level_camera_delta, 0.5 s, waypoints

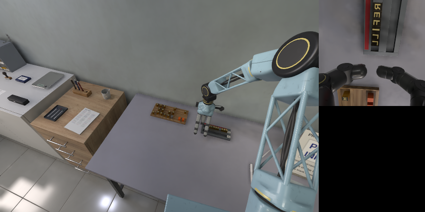R 296 824 656, 4 100 2, -32 3 -95, 16, tips 0 -21 158, 30 122 159, 0 18 160, -30 124 158. Camera 1645, 0 72 69, 100 0 0

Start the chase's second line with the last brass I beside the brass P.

R388493553499500501501t500500500i500504497m500500500r500501499
